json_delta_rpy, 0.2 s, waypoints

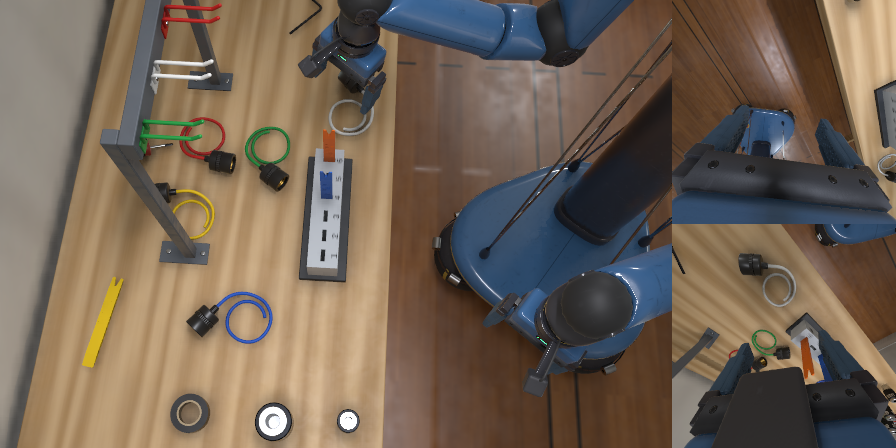R 348 -507 1023, 8 -8 -99, 1 100 -8, 94. L 520 -42 1023, 8 -8 -99, -2 -100 8, 94. Camera 814 -153 1964, -27 -21 -94, -62 78 0

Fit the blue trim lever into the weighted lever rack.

{"right": {"position": {"x": 0.2, "y": -0.1, "z": -0.3}, "grip": 0.90}, "left": {"position": {"x": 0.2, "y": -0.1, "z": -0.3}}}
